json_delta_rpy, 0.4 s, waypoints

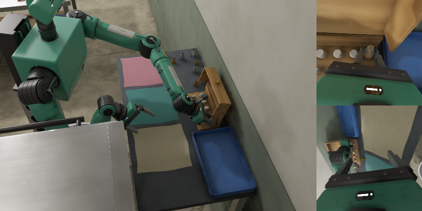R 528 -197 993, 68 24 -69, -60 -36 -72, 110. L 838 -50 894, 73 17 -66, 21 -98 -2, 31. Base. Camera 751 -1061 2126, -12 65 -75, 99 17 0

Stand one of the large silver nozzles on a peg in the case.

{"right": {"position": {"x": 0.1, "y": -0.1, "z": 0.0}, "rotation": {"roll": -0.1, "pitch": 0.0, "yaw": 0.0}}, "left": {"position": {"x": 0.4, "y": 1.3, "z": -1.1}, "grip": 0.25}, "base": {"forward": 0.0, "left": 0.1, "turn_left": 0.0}}
